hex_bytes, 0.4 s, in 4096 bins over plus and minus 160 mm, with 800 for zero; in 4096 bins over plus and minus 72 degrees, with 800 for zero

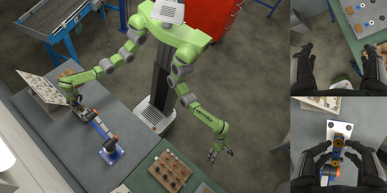R -477 1315 717, 0 100 0, 55 0 84, 33, tips 18 -25 147, 18 25 147, -18 24 146, -18 -24 146. L 524 1244 298, 23 87 -44, -92 5 -38, 126, tips 18 74 147, 18 -74 147, -18 -74 147, -18 74 147. Base. Camera 1505, 3 86 51, 100 -4 0

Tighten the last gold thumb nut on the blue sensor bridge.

8578A9808804806267BC4800800800800800800800800800800800800800800800800800800000800800800800800800800800800800800800800800800
